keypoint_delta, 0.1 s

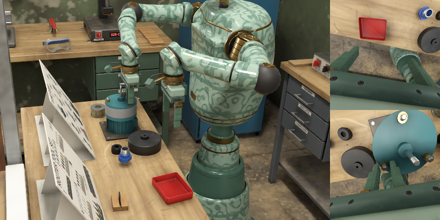R -113 816 1726, 0 100 1, -32 0 95, 23. L 48 716 1397, 1 100 0, -29 0 96, 110. Base. Camera 979, 2 45 90, 100 -4 0

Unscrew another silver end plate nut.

R501500500482501499518501503 L500500500 B500500500
